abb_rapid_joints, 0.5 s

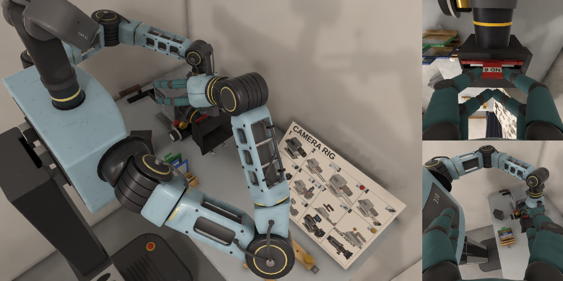R joints 47 60 -1 138 129 -81 95, 282 -107 587, 4 84 -54, 96 -18 -22, 112, tips 19 -66 131, 19 66 131, -19 66 131, -19 -66 131. L joints 80 31 -92 92 -91 69 59, 490 46 249, 0 -27 -96, 100 0 0, 26, tips 18 20 131, 19 -22 131, -19 -6 127, -19 6 126. Torso joints 918. Base. Camera -53 -579 1113, 41 47 -78, 75 -66 0
T_ROB_R: MoveAbsJ [46.7,59.8,-0.7,138.1,128.8,-80.9,95.2], vmax, fine, tool0;
T_ROB_R: g_MoveTo 111.7;
T_ROB_R: Set_thumb [18.6,-65.9,131.1];
T_ROB_R: Set_index [18.6,65.7,131.2];
T_ROB_R: Set_middle [-18.6,65.7,131.2];
T_ROB_R: Set_ring [-18.6,-65.7,131.2];
T_ROB_L: MoveAbsJ [80.3,31.5,-92.1,91.6,-90.8,69.5,59.1], vmax, fine, tool0;
T_ROB_L: g_MoveTo 26.2;
T_ROB_L: Set_thumb [18.3,20.5,130.8];
T_ROB_L: Set_index [18.6,-21.9,131.1];
T_ROB_L: Set_middle [-18.6,-6.4,126.7];
T_ROB_L: Set_ring [-18.6,6.2,126.4];
Set_torso [918.2];
Set_base [0.0,0.0,0.0];

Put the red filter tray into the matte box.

T_ROB_R: MoveAbsJ [46.8,59.8,-0.8,138.0,128.7,-80.9,95.1], vmax, fine, tool0;
T_ROB_L: MoveAbsJ [79.4,31.2,-92.6,90.9,-91.6,68.5,58.8], vmax, fine, tool0;
T_ROB_L: g_MoveTo 10.8;
T_ROB_L: Set_thumb [18.3,7.5,126.7];
T_ROB_L: Set_index [16.6,-0.4,123.1];
T_ROB_L: Set_middle [-18.6,-2.3,124.7];
T_ROB_L: Set_ring [-18.6,1.8,124.2];
Set_base [-0.2,-0.2,0.0];
